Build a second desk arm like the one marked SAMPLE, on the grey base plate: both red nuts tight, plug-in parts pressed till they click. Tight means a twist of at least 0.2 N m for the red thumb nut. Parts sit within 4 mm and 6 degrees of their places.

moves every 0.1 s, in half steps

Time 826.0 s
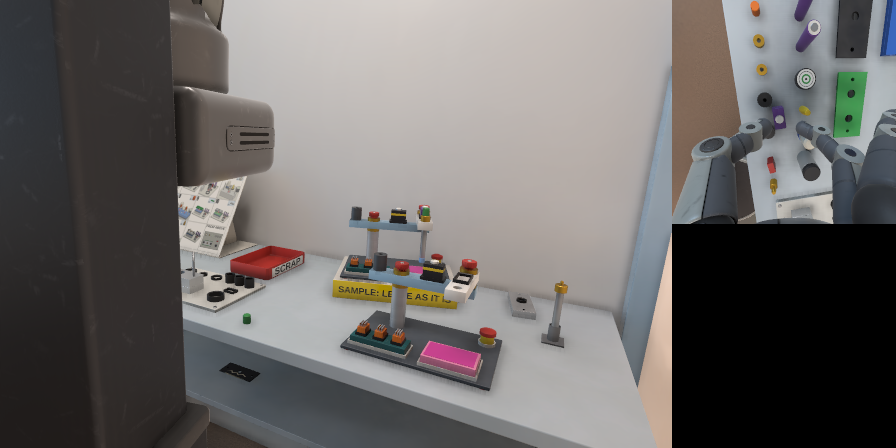C513 R341584512489598519556490582032t500472676i530623658m500527678r470625657e383453431

R501508504
R502502502
hold
hold
hold
R500518498506500499500
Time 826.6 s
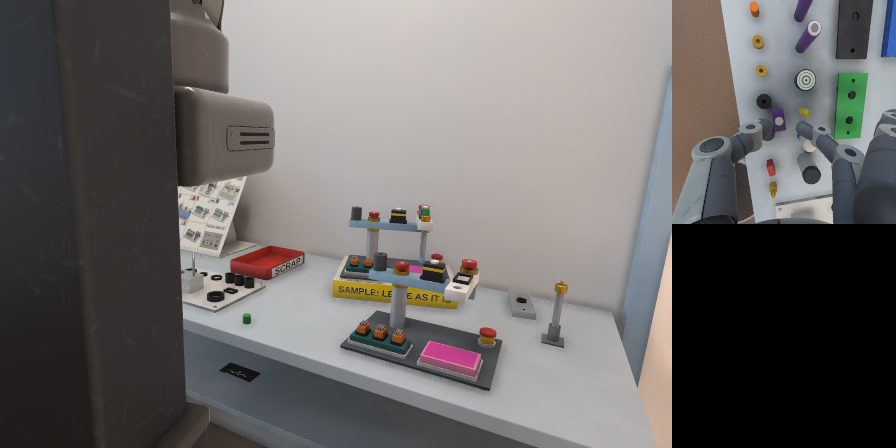C513 R341585512489597520556490582032t500472676i530623658m500527678r470625657e384454431

R497536494510502496500
R497542494508502497500
R500538498t500502500m500497500
R502528500t500503500i500501499m500495499r500498501
R502518500t500502500m500498500r500500501
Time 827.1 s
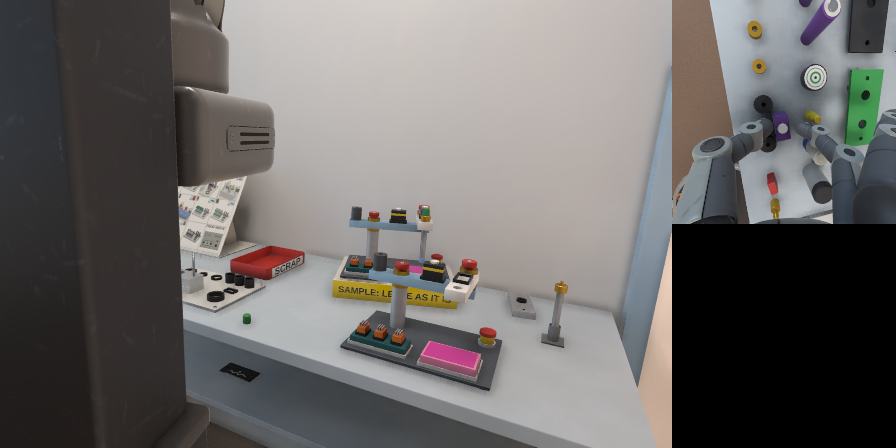C513 R341594511491596525556485581030t500472676i530623658m500526678r470625657e380461429

Rt500504499m500494498r500499501
Rt500500501i500502498m500501500r500501499
Rt500500501
Rt500503501m500498501
R500502500t500504500
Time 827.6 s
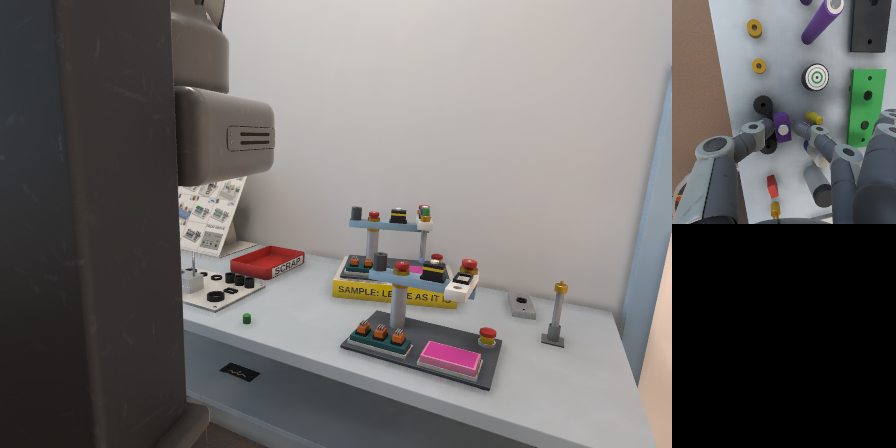C513 R341595511491596525556485581025t500475676i530622659m500523677r470624657e380462430

Rt500505500
Rt500505500m500495500
Rt500502500m500495500
Rt500507497i500501499m500489496r500498502
Rt500514494i500498502m500478490r500496504
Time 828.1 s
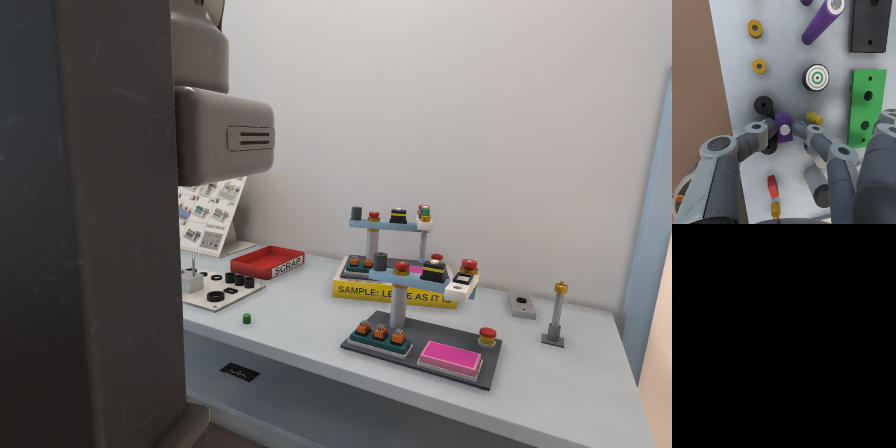C513 R340595511490596525556485581017t500479676i530622660m500519678r470624657e380462430

Rt500521491i500494505m500470485r500493506
R502496500t500515494i500491507m500478490r500492506
R500488500t500509496i500490507m500488495r500492506
R500470500t500508497i500493505m500489496r500492506
R500446500r500492505
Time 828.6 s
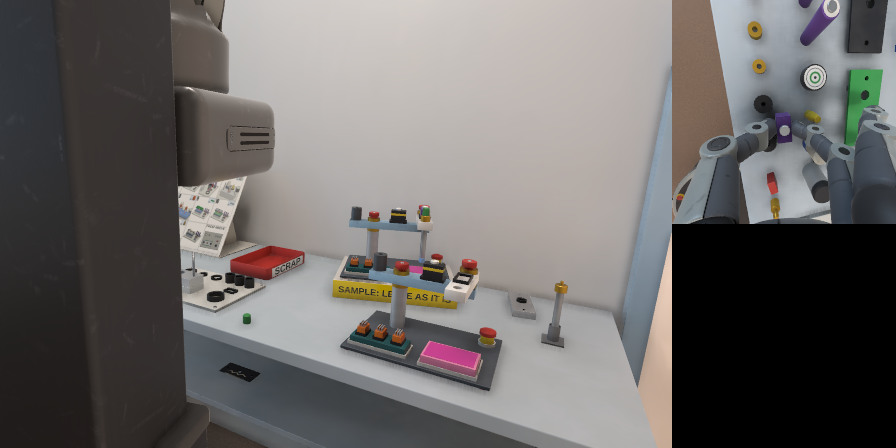C513 R341594511491596525556485581015t500480675i530608670m500518677r470615665e381459429

R500446500t500509497m500486495r500492505
R500474500t500508497m500488495r500492505
R500496500r500492505
Ri500502499r500492505
Rr500491504
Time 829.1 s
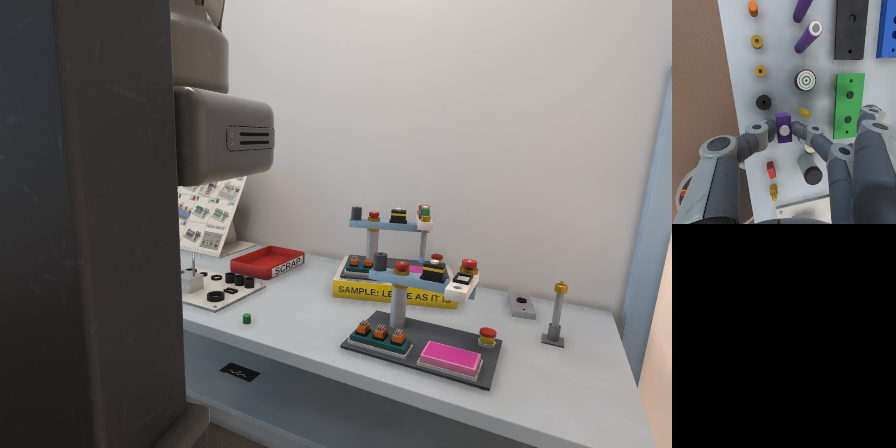C513 R340586511491596525556485581015t500479675i530606672m500518677r470603672e381453428

R513488494500504500500
R533472482500510500500
R559460465500516500500
R587462450500524500500t500509496m500486495r500500501
R603466441498528500500
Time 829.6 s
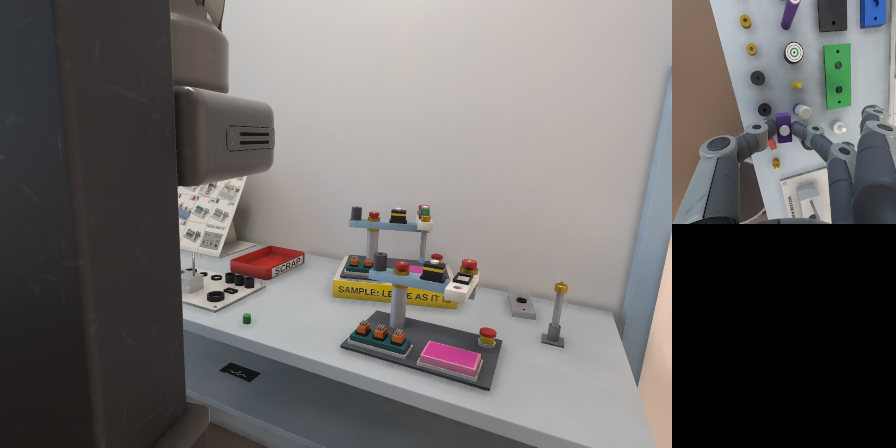C513 R353578504493596526566484573015t500480675i530608671m500518677r470595676e383439424

R607470438498526498500t500511496m500483494
R609474438498524498500t500513495m500480492r500499500
R609474436500522498500t500515494m500477490
R609474436500522498500t500517493m500475489
R609476436498522500500t500519492m500472487
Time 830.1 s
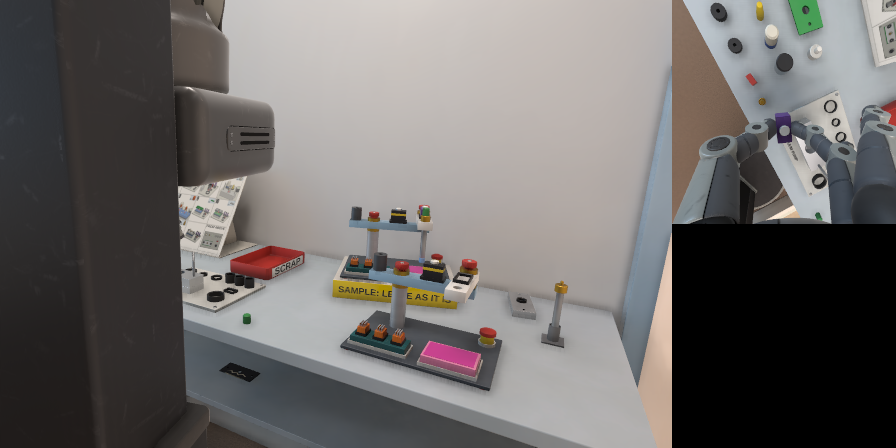C513 R384570487499596527581485556014t500480675i530608671m500517677r470594676e393418420

R609476438498520500500
R609474438498520498500t500520492
R609474436498522498500
R607476437498522500500
R609476438498520500500
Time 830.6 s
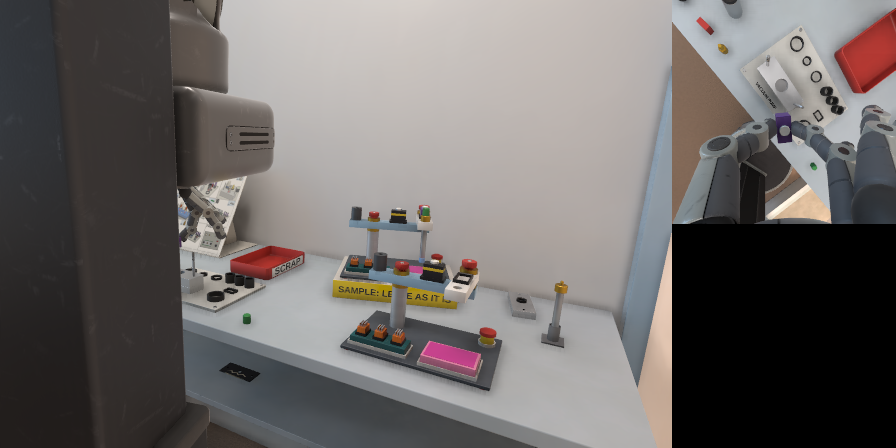C513 R411564471504596527590485541014t500480675i530608671m500517677r470595676e412403419

R611474440498520498500t500517493m500475489r500499500
R609474438498522498500t500515494m500478491
R607474438498524500500t500517493m500476489
R608474444498524500500t500519492m500473487r500501500
R577482466498516498500m500471486
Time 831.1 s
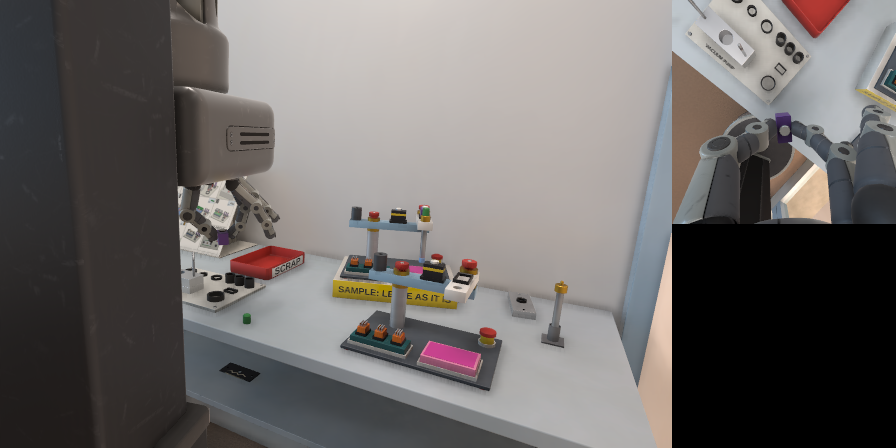C513 R445556453509597524597486518014t500480675i530608671m500517677r470594676e436392416

R529494489
hold
Rt500517493m500475489r500499500
Rt500512495i500499500m500483493r500498501
Rt500508497m500488496
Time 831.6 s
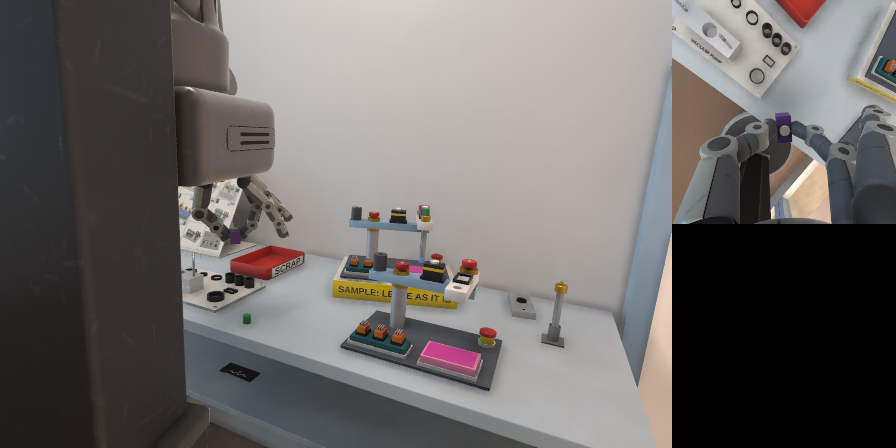C513 R449555451510597523598486516014t500480675i530607671m500518677r470594676e437391415

R505498503500504500500i500499501
R512492508500510500500i500495503r500501500
R519512515500514500500i500495503
R528554523500518500500i500499501
R536584530500520498500i500499500e521572596
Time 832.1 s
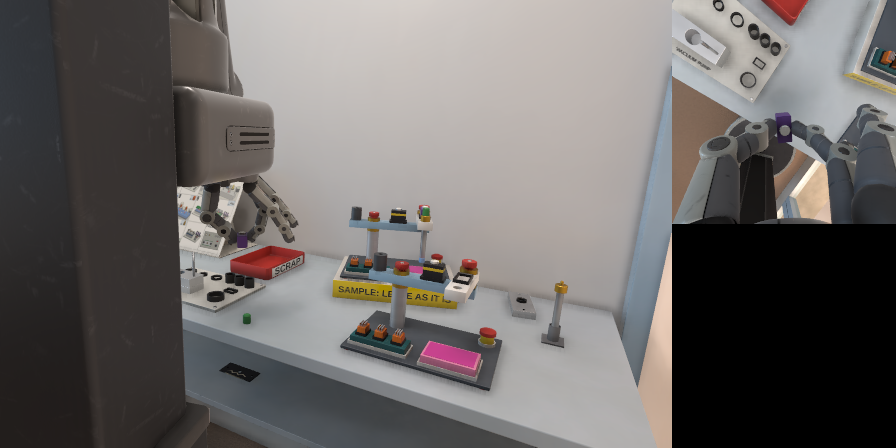C513 R453560454513597522599485506015t500480675i530603673m500518678r470594677e438396422

R535592528500518498500t500510497i500500499m500485495e523582593
R533590525500518500500t500512496i500503498m500482493e529584584
R531590525502518500500t500514495m500479491e532586576
R528582523502516500500t500516493m500476489e525580561
R521570517500516500500t500518493m500473488
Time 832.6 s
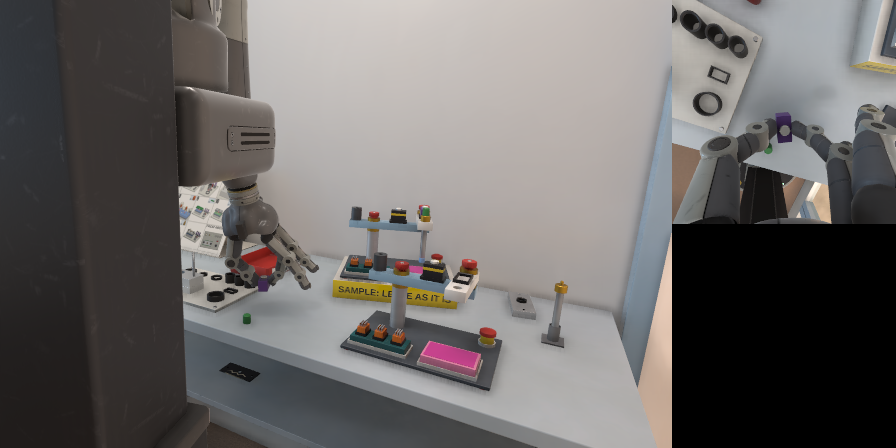C513 R462585462517597518598485489014t500480675i530605672m500518677r470594677e444419444

R514550510502512500500t500520491m500471486
R507532503
R502516502
R500506500t500517493m500474488
R498502498t500511496i500501499m500482493r500498500
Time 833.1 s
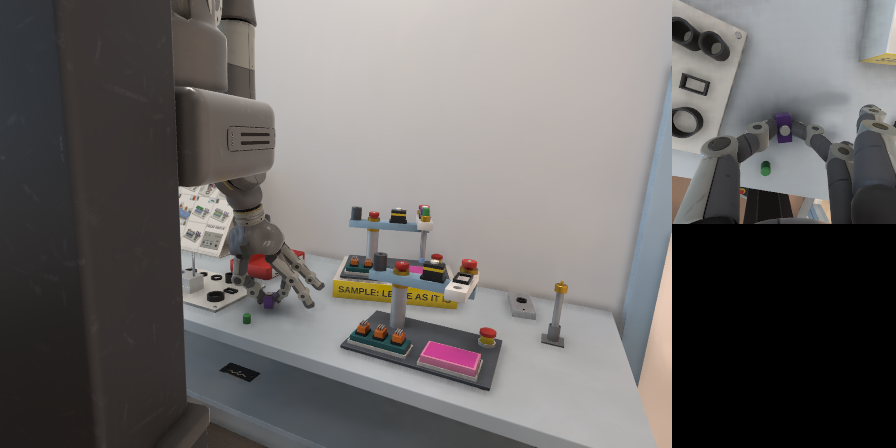C513 R464593464519597518597484483014t500480675i530606672m500518677r470594677e446428449

Rt500508497m500488495
R500500500r500499500
Ri500504497m500487495r500501500
hold
R500502500
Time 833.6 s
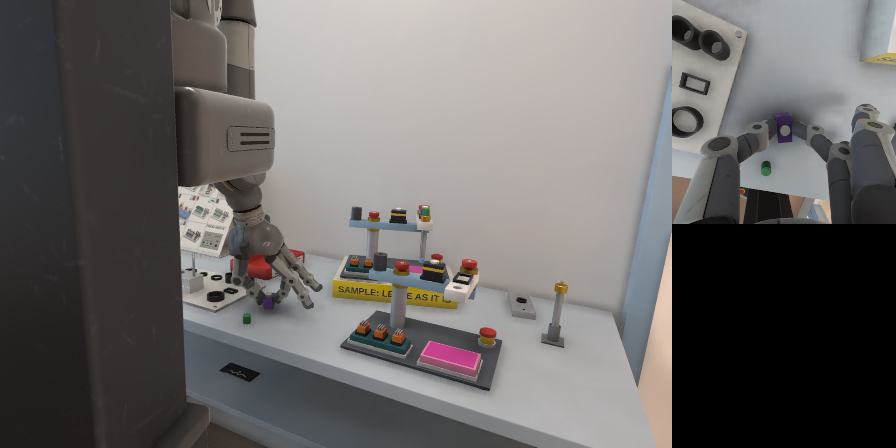C513 R464594463518597518597485483015t500480675i530601674m500518677r470594677e447428449

R500506500
R498510500
R498512500
R500510500
R500500500m500485495r500501499
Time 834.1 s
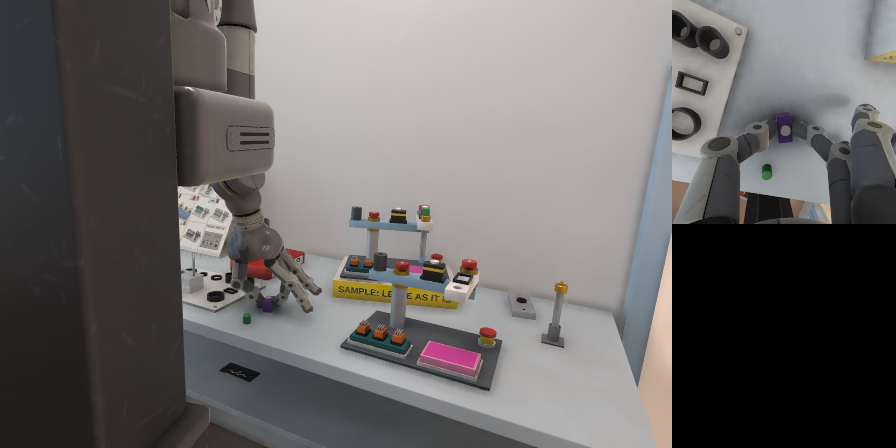C513 R464596463518597518597485483015t500480675i530601674m500519677r470594677e447430450

Rt500511496m500481493
hold
hold
hold
hold
Ri500506497m500483493
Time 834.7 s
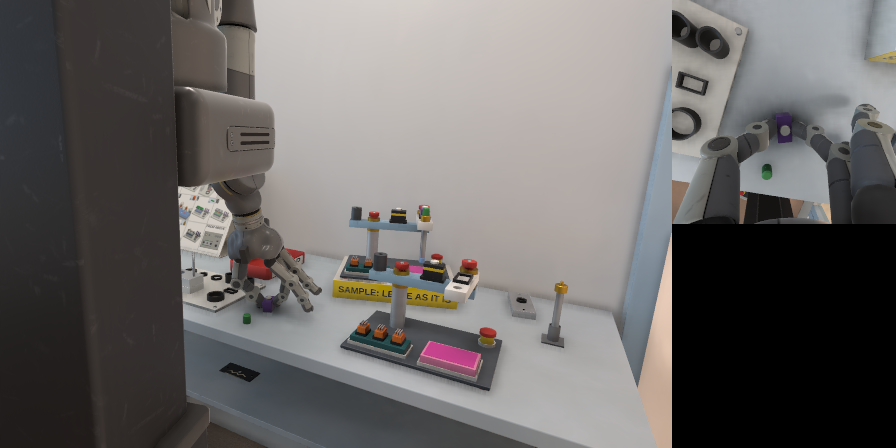C513 R464596463518597518597485483014t500480675i530601674m500518677r470594676e447430450

R502498500t500505498i500503498m500492497
Rt500499500i500499500m500500501
R500498500t500498500i500496502m500501500
R500498500t500497500i500495503m500503500
R500498500t500496500i500497502m500503499
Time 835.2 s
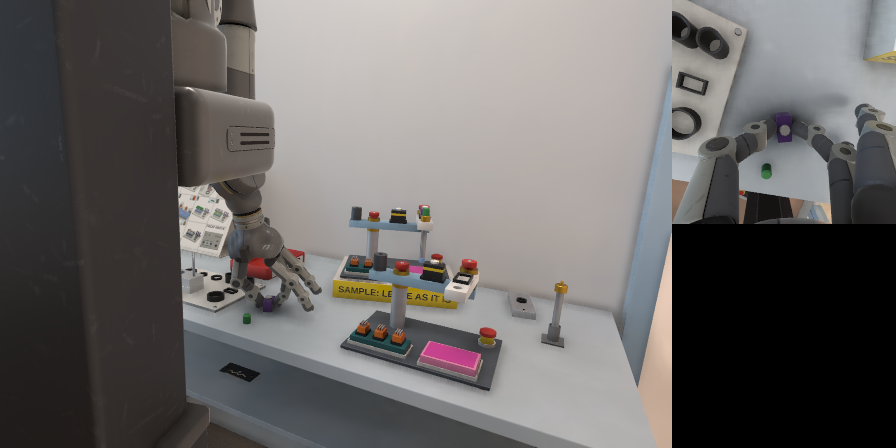C513 R464595463518597518597485483020t500477675i530600675m500521678r470594676e447430450

R500496500t500493500i500506497m500507500r500510495
R500490500i500515490r500520489
R500480500t500495500i500517489r500518490
R500468500i500510493m500502500r500515490
R500460498i500511491r500512491
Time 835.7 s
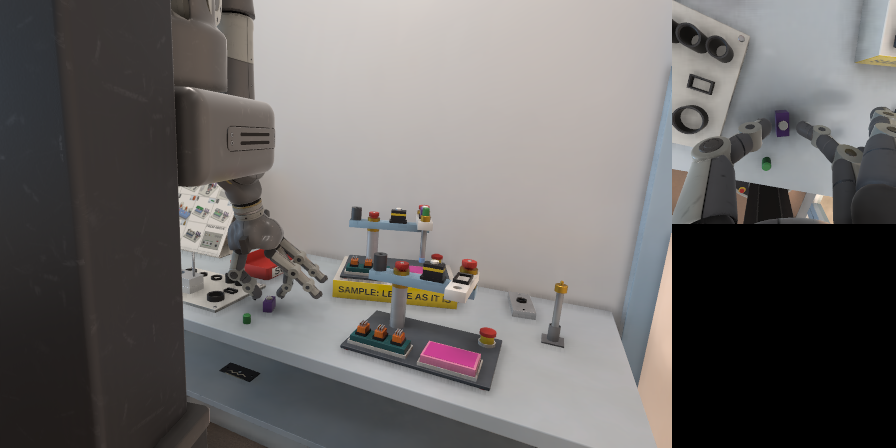C513 R464591463518597518597485483033t500471676i530615665m500527678r470614665e446425448

R500462500i500509492m500501500r500510492
R502468500i500508493
R500482500r500504497
hold
hold
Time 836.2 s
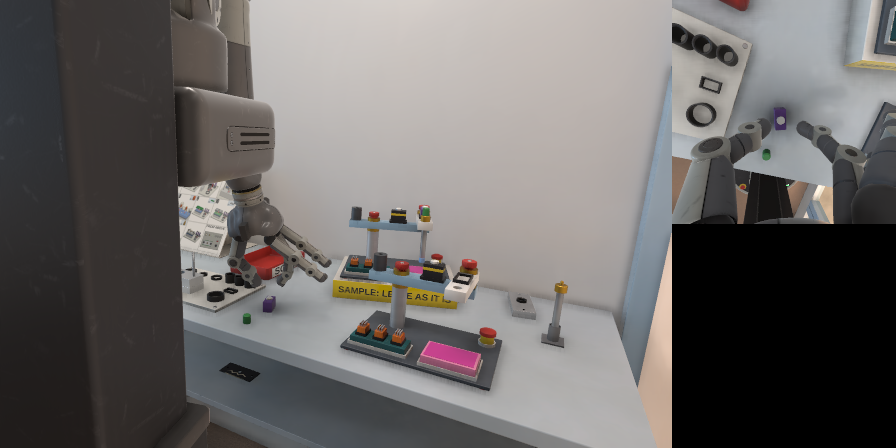C513 R464584463518597518597485483034t500470676i530624657m500528678r470625656e444419443

hold
hold
R504500501489498506500
R505502503479494510500
R505504505476494512500
R505504505478494512500
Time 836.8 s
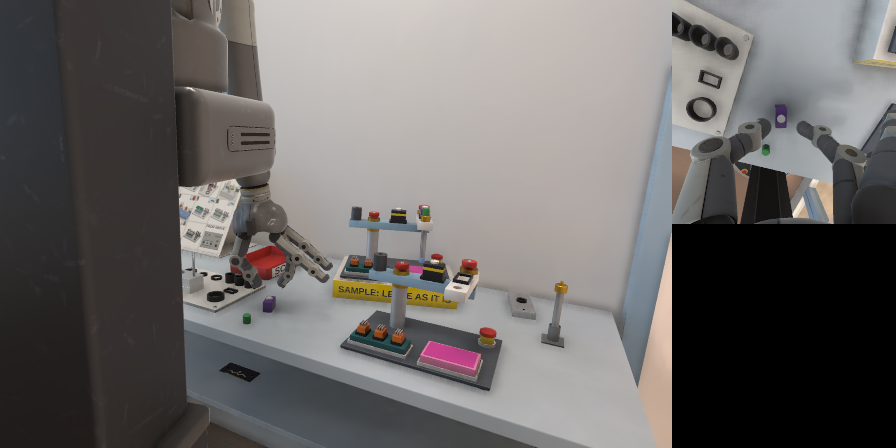C513 R464584464513599509598488487034t500470676i530624657m500528678r470625657e445419444

R505502503485496509500
R502500500491498506500m500499500
R500500500t500503500i500498502m500495499r500498501
Rt500499500i500501500m500499500r500499500
Rt500503500i500499501m500496499r500499500
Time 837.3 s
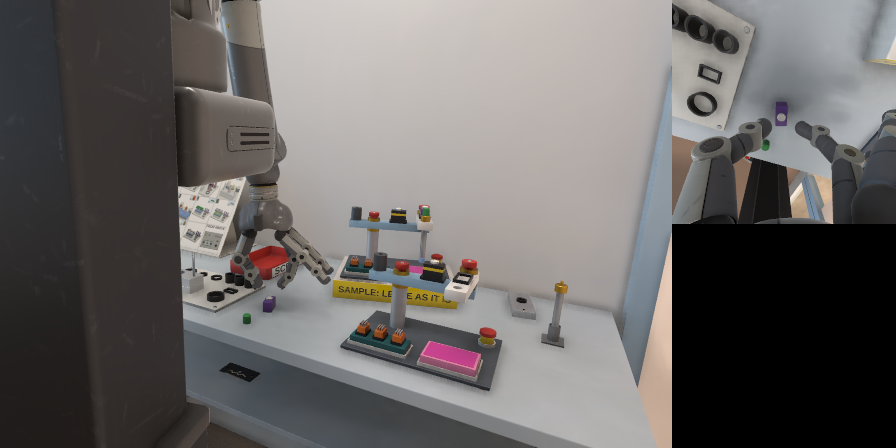C513 R465585464507600499599493491030t500471675i530624658m500525678r470623658e446420444

Rt500500501i500501499m500501500r500502498
Rr500502499
Rt500499500m500502501
hold
hold
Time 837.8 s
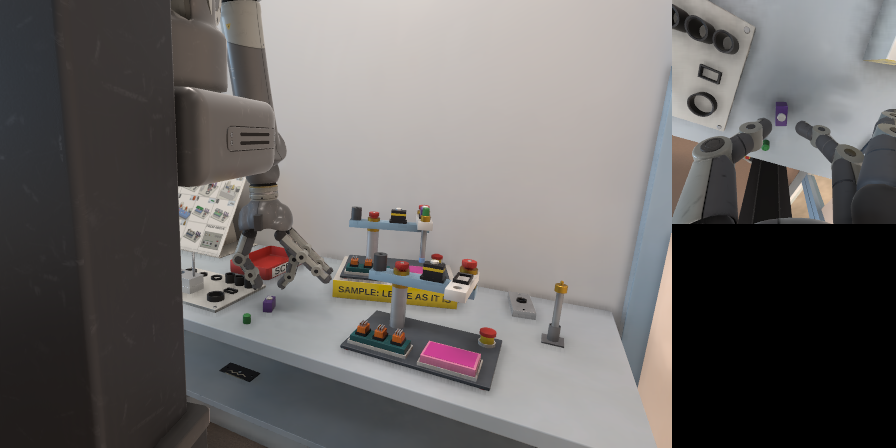C513 R465585464507600499599493491031t500471676i530623659m500526678r470626656e446420444

R502518500
R502536498
R500540500
R500536500t500503500m500497500
R500526498t500503499i500501499m500494498r500499501
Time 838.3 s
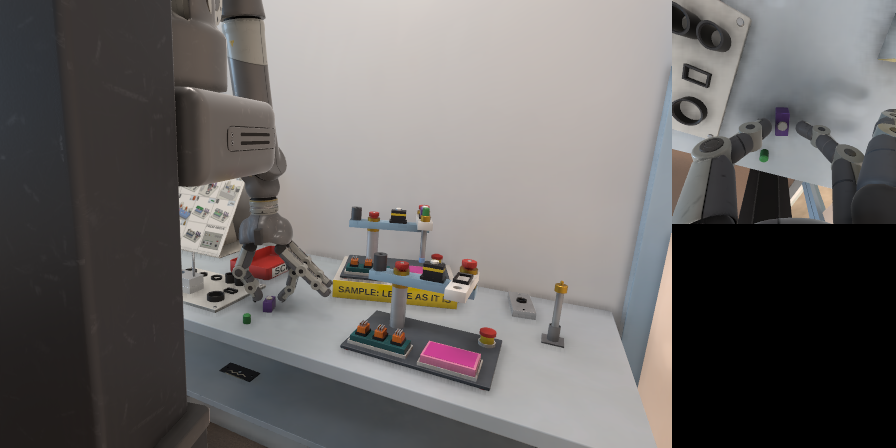C513 R465592464507600499599493491032t500471676i530623659m500527678r470625657e448427449

R500516500t500503500i500502498m500497500r500499500
R500508500t500504499i500501499m500494498r500499501
Rt500501501i500503497m500501501r500501499
Ri500504496r500504496
R502500500t500502501i500503497m500498501r500502498
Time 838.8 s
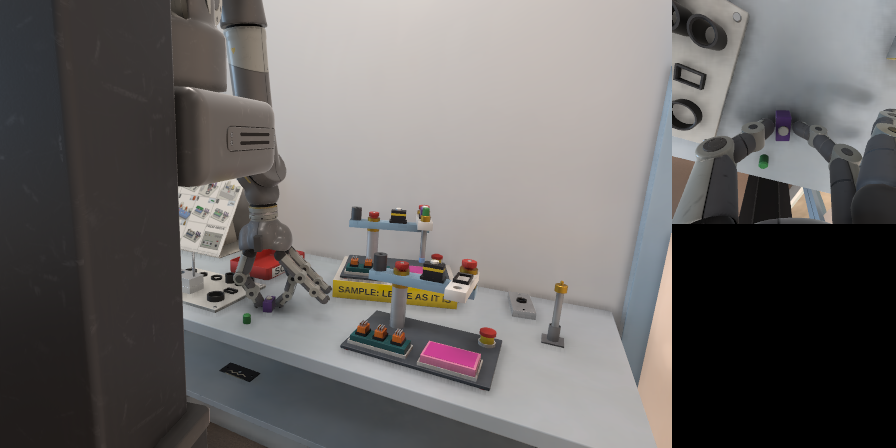C513 R465595464507600499599493491025t500474676i530622660m500523678r470623659e448429450

Rt500505500m500496500
Rt500506500m500495500r500502498
Rt500506500m500495500
Rt500501500m500499500
Rt500508497i500502498m500487495r500501499
R500500500t500515493i500498501m500476489r500498502
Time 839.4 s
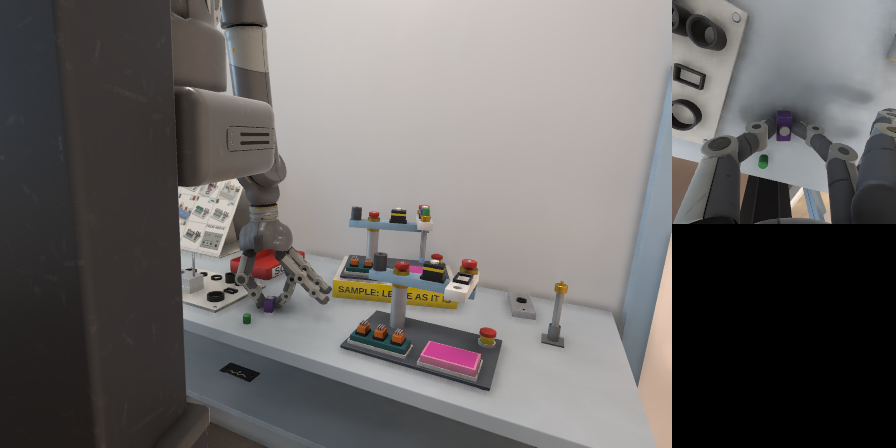C513 R465595464507600499599493491016t500479676i530621661m500519678r470621660e449429450

Rt500520490i500495504m500469484r500494505
R500498500i500493505m500470485r500492506
R500492500t500520491i500495504m500469485r500492506
R500482500i500497502r500493505
R500458500r500493505
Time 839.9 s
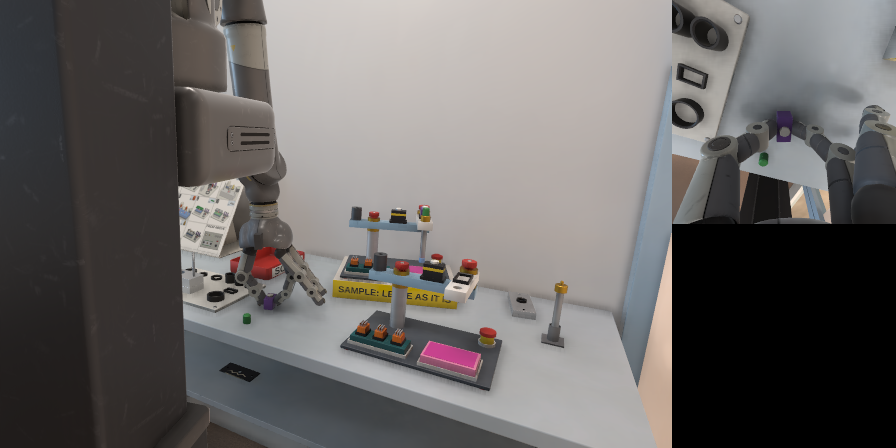C513 R465594464507600499599493491013t500481675i530608670m500517677r470612668e448428449

R500442500i500500499r500494504
R500460500
R500488500t500519492i500502499r500499500
Rr500499500
Rr500498501
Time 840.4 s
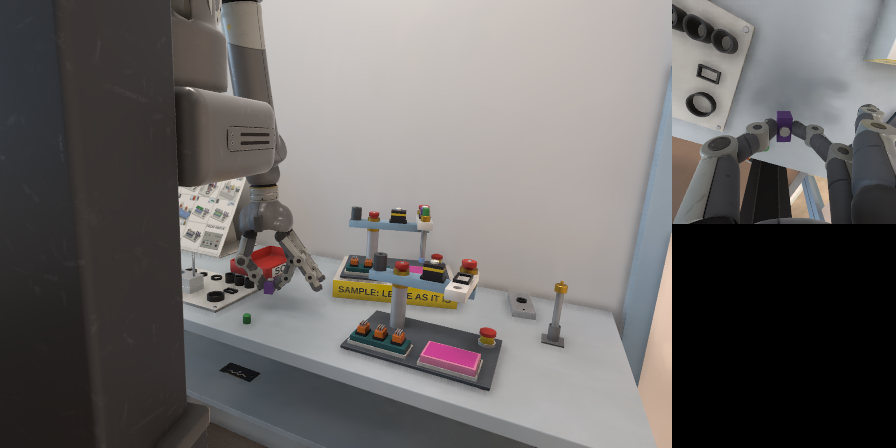C513 R465585464507600499599493491013t500481675i530604673m500517677r470605672e446420445

R501496496r500495503
R511480484500502498500
R525462469500506498500
R543454446500508500500
R562452426500510500500
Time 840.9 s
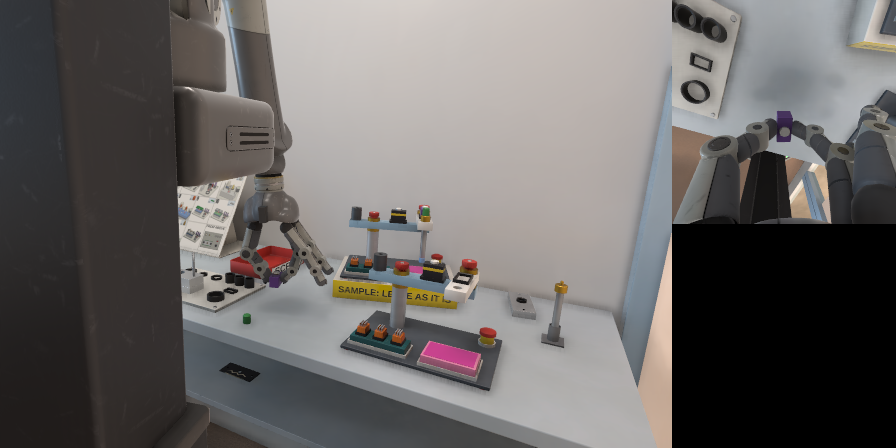C513 R468580459508600499599492488013t500481675i530606671m500517677r470601674e450413440

R569452421500512500500
R570454423500512500500
R575452428498512500500
R580450433498512500500
R585450442498512500500
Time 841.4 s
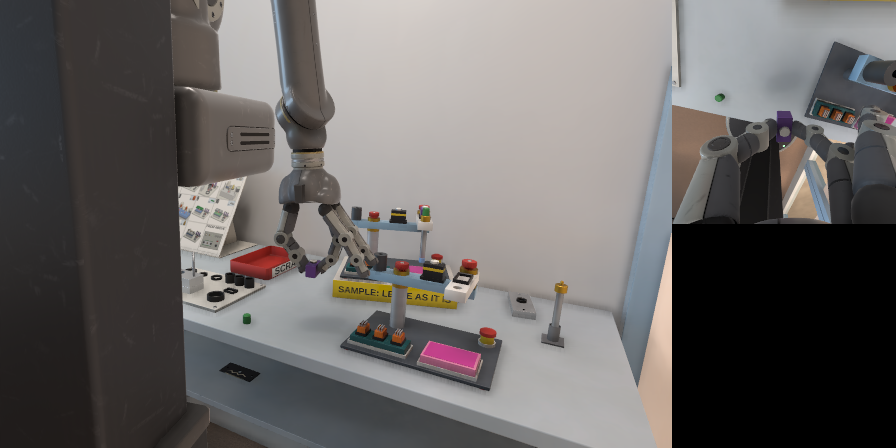C513 R489566438508600499597492477013t500481675i530607671m500517677r470601674e468399424

R589452450498512498500
R595454461498512498500
R598456469498512500500
R605458475500512500500
R608464479500510498500
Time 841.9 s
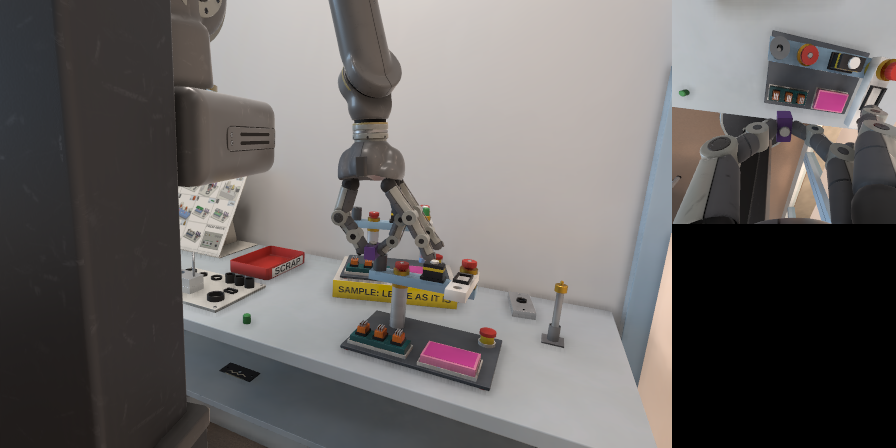C513 R518551425508600497593492465013t500481675i530607671m500517677r470601674e477392410

R609470485498510498500e537504481
R609478487498512498500e545512490
R614492488500512498500e551522501
R608508489500512498500e556534508
R574528493500508498500e553538513
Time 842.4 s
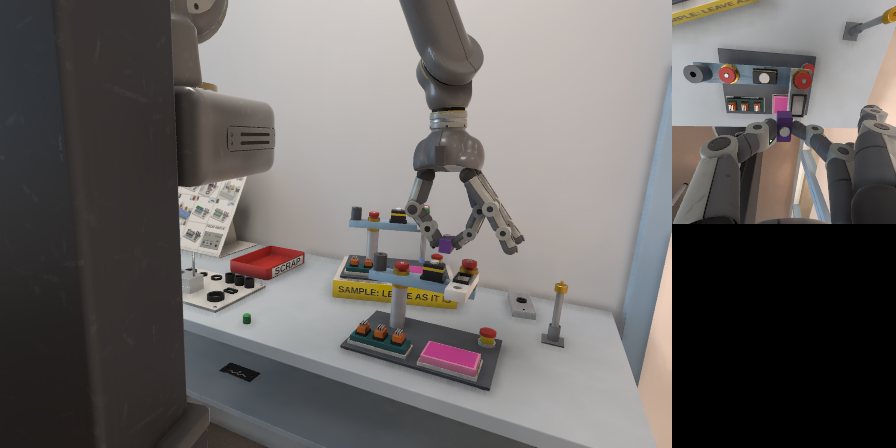C513 R546547422508600496589491456013t500481675i530607671m500517677r470601674e491397408

R538542495500504498500e544536517
R514536500e527524514
R500520502e511512506
R498508500e502504502
R498502498502500500500e500502500
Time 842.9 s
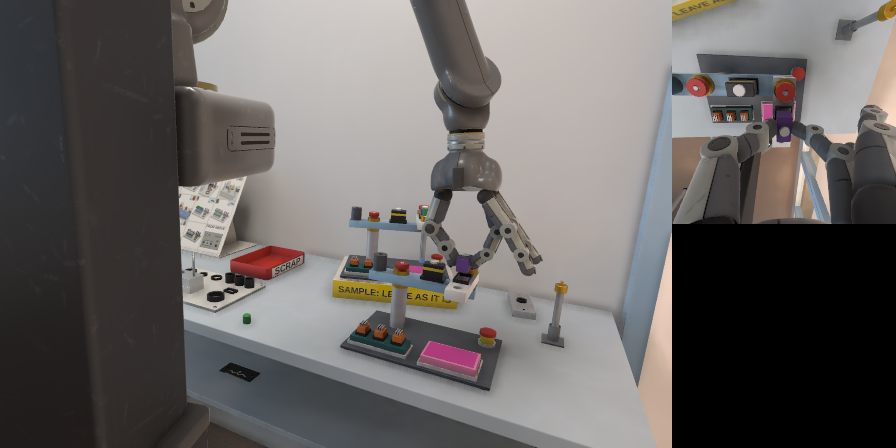C513 R554555421508600495588490453013t500481675i530607671m500517677r470601674e498403411

hold
hold
hold
R500502500499500504500
R502504498498498511500
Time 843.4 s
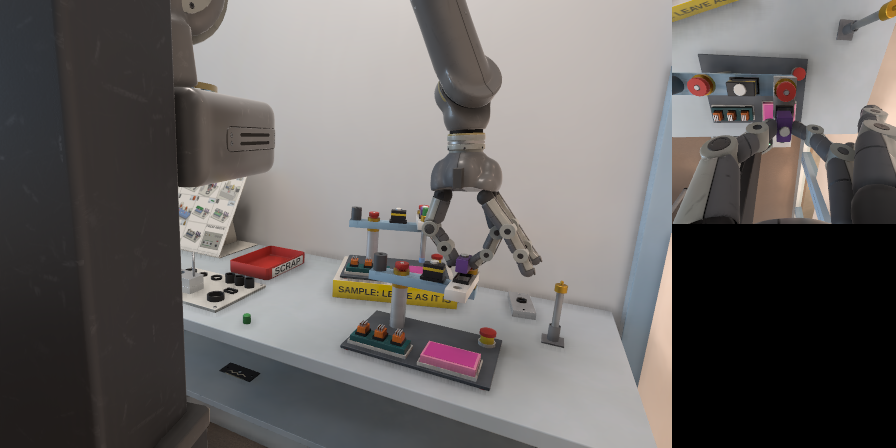C513 R554555421507600496588492453013t500481675i530607671m500517677r470601674e498403411

R502508498500496510500
R502508498501498506500
R500508498
R498510500
R500512500
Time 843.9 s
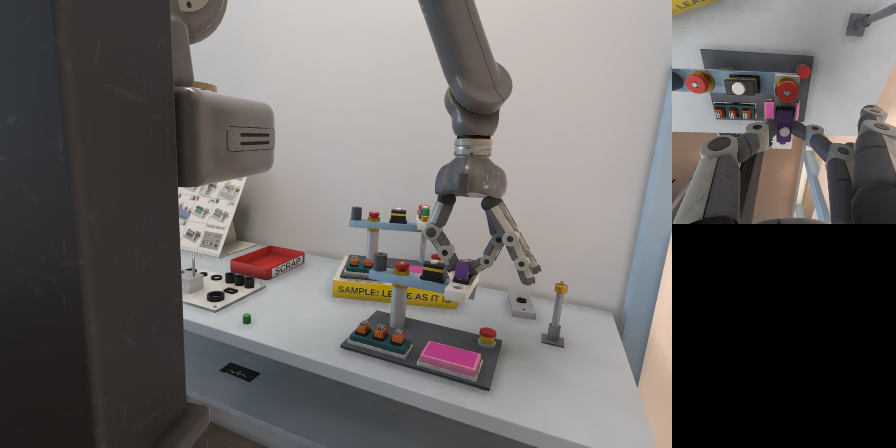C513 R554558420502600495589496455013t500481675i530607671m500517677r470601674e502405411

R500510500
R500510500
R500514500
R500514500
hold
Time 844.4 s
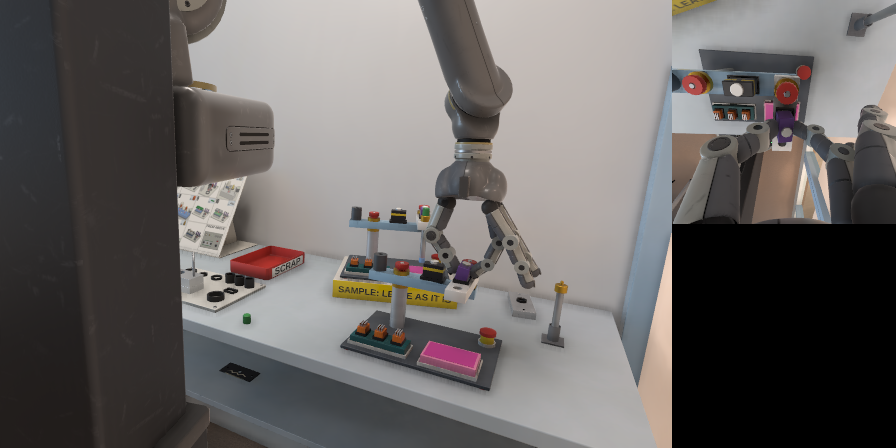C513 R554559420502600496589496455013t500482674i530607671m500519678r470601674e503406411

R498512500t500516494m500467484
hold
hold
R498510500
R498506500
hold
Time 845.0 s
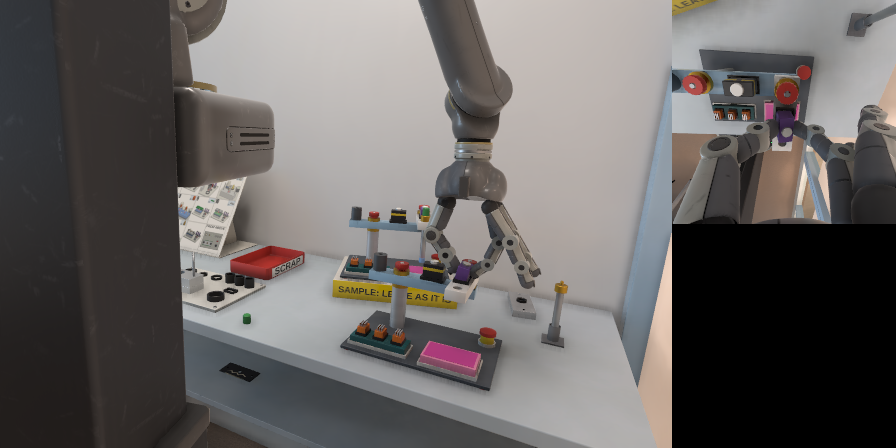C513 R554559420502600496589496455013t500482674i530607671m500519678r470601674e502406410

R500512500
R498516500
R498516500
R500500502t500517493m500467484
R500500500
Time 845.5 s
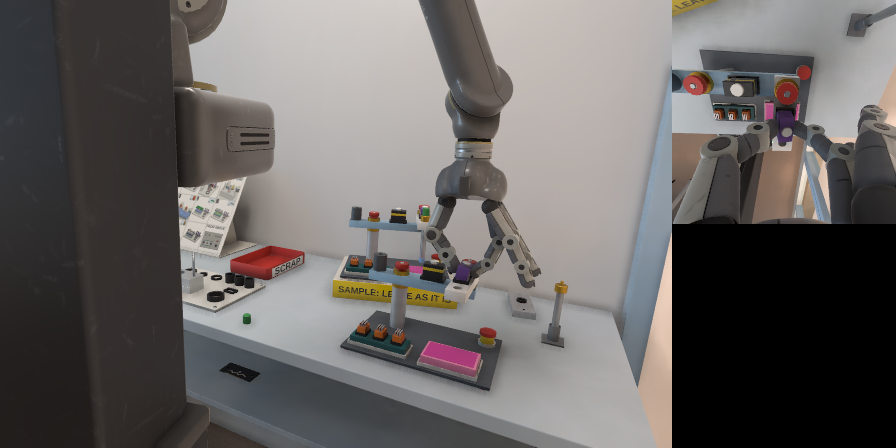C513 R554559421502600496589497455013t500482674i530607671m500519678r470601674e502406411

hold
hold
hold
hold
R498498500
R498490500
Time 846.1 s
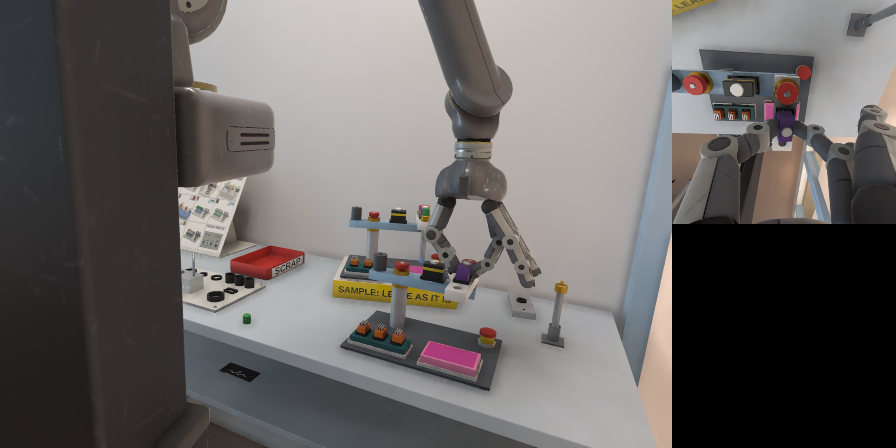C513 R554558421502600496589496455013t500482674i530607671m500519678r470601674e502406411

R498482500
R500478500
R500484500t500519492m500469485
R500492500
R500498500498500500500
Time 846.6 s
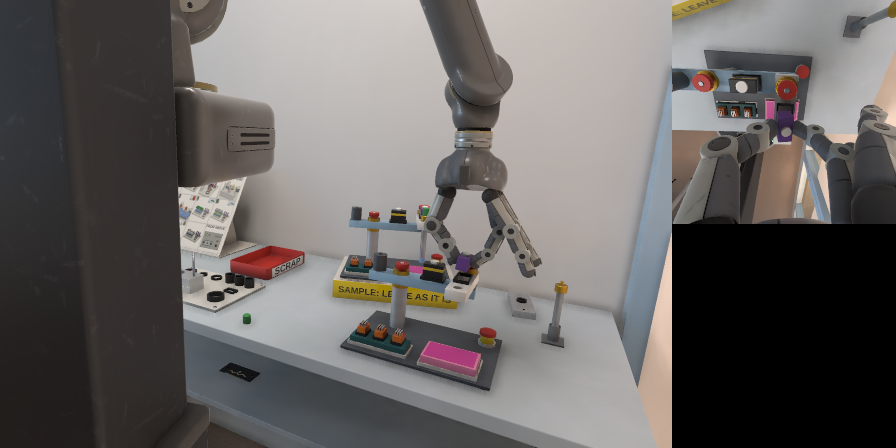C513 R554554421502600496589496455013t500482674i530607671m500519678r470601674e499403410

hold
hold
hold
R505478493500508500500
R510458486500518498500
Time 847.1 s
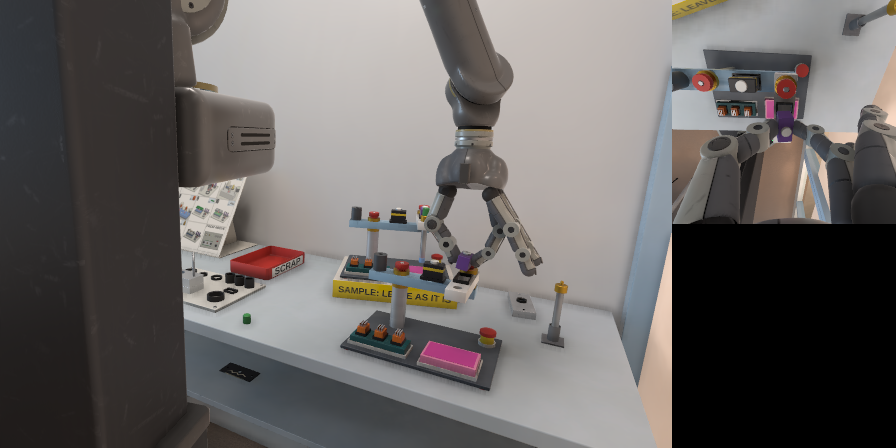C513 R555552420502600495588496452013t500482674i530607671m500519678r470601674e498402410

R519464470500534498500
R532482454500548498500
R544498441498554498500
R548510437498554498500
R546530439499554496500
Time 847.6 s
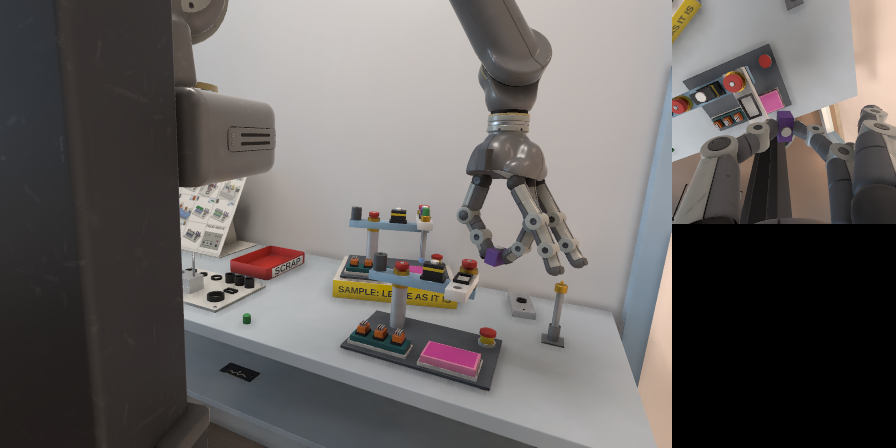C513 R564548407501600493559494419013t500482674i530607671m500519678r470601674e500403409

R542554440499552496500
R534584451499544496500
R524606465499534496500
R515618479499524496500
R506618491499516496500
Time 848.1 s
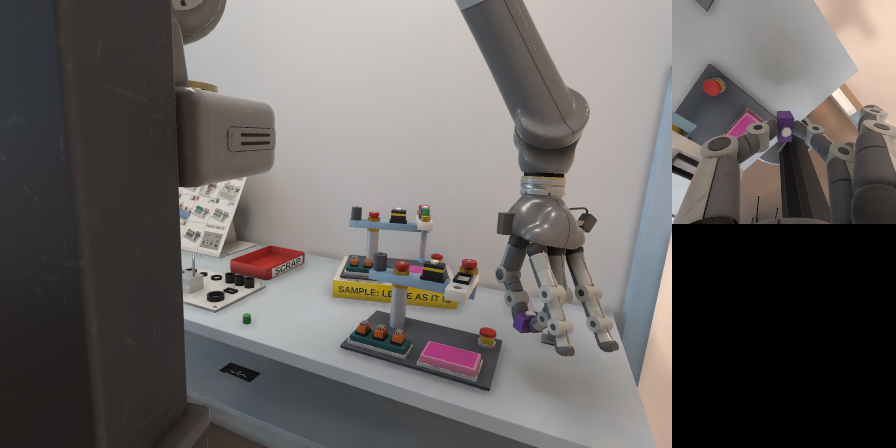C513 R573573395500600492524492403013t500482674i530607671m500519678r470601674e518422411

R501604496
R500582500502502498500
R498554500502500498500
R498530502
R498514502
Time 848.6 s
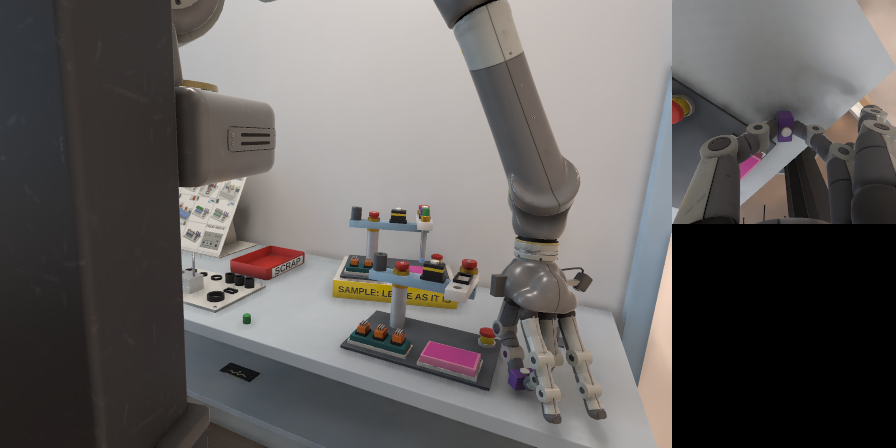C513 R573592394501600492519492402013t500482674i530607671m500519678r470601674e526437412

R500506502
R500502500
hold
hold
hold
R500504500
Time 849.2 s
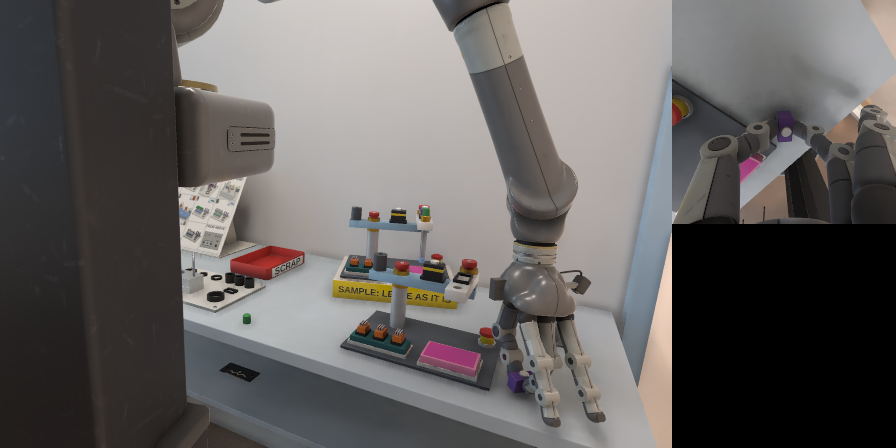C513 R573594394501600492520492402013t500482674i530607671m500519678r470601674e527438411

R500508500
R500510500
R500510500
R500508500
hold
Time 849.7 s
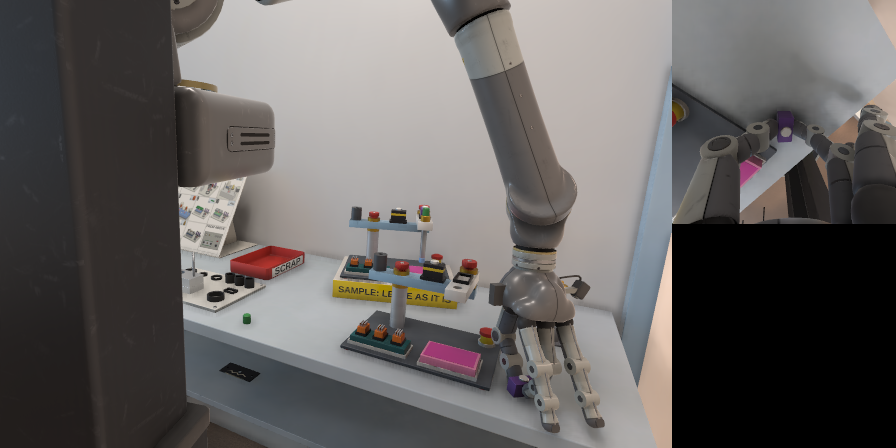C513 R573596395501600492520492402013t500482674i530607671m500518678r470601674e527440411

hold
R500502500t500512496m500481493
Rt500502499i500501500m500497499
R498500500t500499500m500501500
Rt500498500m500502500
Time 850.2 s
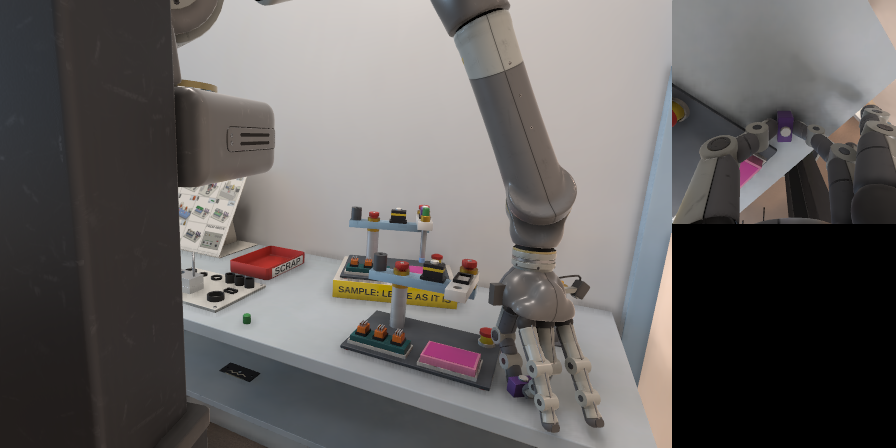C513 R573596395501600492520492402016t500480675i530606671m500520678r470601674e527439412

R500498498t500497500m500503500
R500496498t500494500i500503498m500506500r500504497
R500490500t500491500i500510493m500507500r500513492
R500482500t500493501i500513490m500505500r500518488
R500468500i500512491r500515490
